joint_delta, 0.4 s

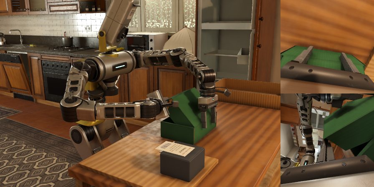R joints 63 52 -68 91 -22 66 -22, 434 -90 1027, -19 98 -9, 42 0 -91, 2. L joints 98 0 -114 45 -67 71 41, 594 14 920, 11 -8 -99, -1 -100 8, 90. Torso joints 386. Base. Camera 1086 -1204 1405, -56 79 -26, 82 57 -3

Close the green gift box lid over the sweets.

R528487484472550522652532 L500500500501500500501500 B500500500
